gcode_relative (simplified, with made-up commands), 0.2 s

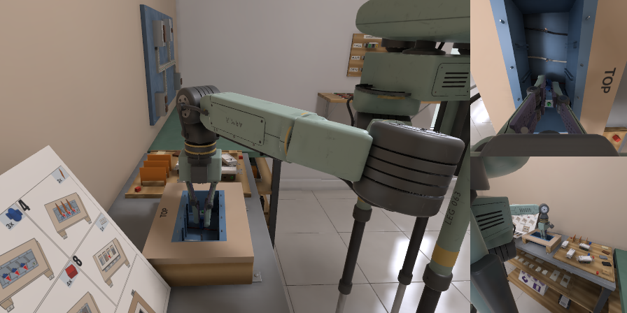R 631 -9 43, 0 0 -100, 98 -22 0, 9. Base. Camera 700 553 405, -23 -90 -37, -97 23 2

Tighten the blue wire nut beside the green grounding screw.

G91 G1 X-0.2 Y-0.3 Z-0.1 A0.1 B0.0 C-25.3 S7.8
